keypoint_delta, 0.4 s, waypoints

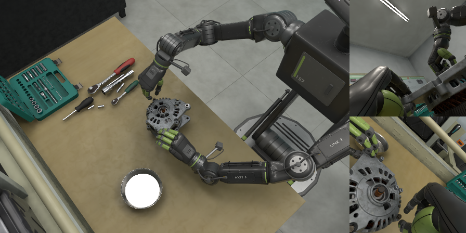R -91 1088 680, -1 100 1, -75 0 -66, 6, tips 16 32 124, 15 61 125, 7 44 69, -10 41 61, -21 40 55. L -50 1092 519, -77 31 56, 26 95 -16, 9, tips 14 -34 123, 17 -58 125, 3 -59 124, -12 -54 121, -28 -56 109. Camera 1968, -1 88 47, 100 1 0

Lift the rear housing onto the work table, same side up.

R500486498508500495490500508t499498501i500503500m500500505r500500504l500499504 L500499497497492500501509497t504470486i502520491m501511495l500500500
